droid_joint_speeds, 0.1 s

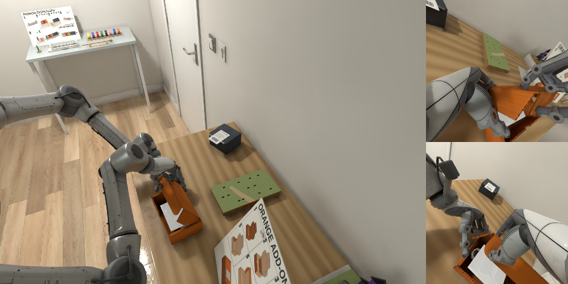R joints 48 15 -61 105 17 -92 66, 595 71 146, -1 0 -100, 98 22 -1, 19, tips 15 26 135, 16 76 136, 7 47 80, -11 43 71. L joints 50 52 -92 84 10 18 141, 611 96 69, -31 -88 -36, -92 18 34, 68, tips 9 6 133, 16 -109 135, 7 -48 80, -11 -43 71. Torso joints 850. Base. Camera 497 -608 908, 30 69 -66, 90 -43 -4

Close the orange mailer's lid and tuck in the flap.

[-0.24, 0.09, -0.29, 0.18, -0.70, 0.25, 0.19, 0.83, 0.000, 0.000, 0.000, 0.000, 0.000, 0.000, 0.000, 0.000, 0.000, 0.000, 0.000, 0.000, 0.00, 0.00, 0.00, 0.00, 0.00, 0.00, 0.00, 0.35, 0.000, 0.000, 0.000, 0.000, 0.000, 0.000, 0.000, 0.000, 0.000, 0.000, 0.000, 0.000, 0.000, 0.000, 0.000, 0.00]
